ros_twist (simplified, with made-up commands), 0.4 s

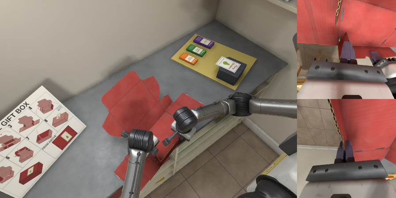R 388 146 57, 1 -1 -100, 97 26 0, 3. L 413 310 95, 4 -16 -99, 26 -95 17, 0. Base. Camera 170 409 880, 49 -26 -83, -57 -82 -8

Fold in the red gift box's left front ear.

right_twist: {linear: {x: 0.000, y: 0.000, z: 0.000}, angular: {x: 0.00, y: 0.00, z: 0.00}}
right_gripper: {position: 0.000}
left_twist: {linear: {x: 0.059, y: 0.049, z: 0.025}, angular: {x: 0.27, y: 0.07, z: -0.01}}
left_gripper: {position: 0.045}
cmd_vel: {linear: {x: 0.000, y: 0.000}, angular: {z: 0.000}}
